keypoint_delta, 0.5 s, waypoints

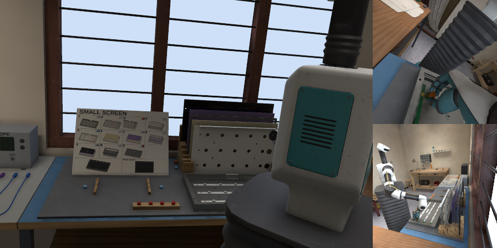R 467 576 1202, 0 100 0, -9 0 -100, 9, tips 15 35 124, 25 59 125, 6 58 125, -10 43 56, -22 42 51. Base. Camera 1433, 2 25 97, 100 -8 0

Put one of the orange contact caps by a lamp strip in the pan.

R500504500499500492501500509t501516494i498491497m500494497r500499500l501500500 B500500500
